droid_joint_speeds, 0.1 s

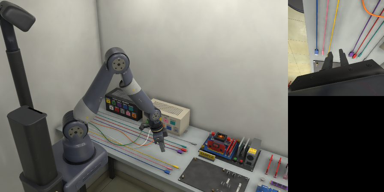R joints 43 40 106 -13 20 30, 365 -303 883, 13 -22 -97, 87 49 0, 23. Torso joints 543. Base. Camera -652 -841 1825, 74 47 -48, 54 -84 -1

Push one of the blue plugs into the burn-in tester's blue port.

[0.38, -0.01, 0.03, -0.12, 0.03, 0.42, 0.79, 0.000, 0.000, 0.000, 0.00]
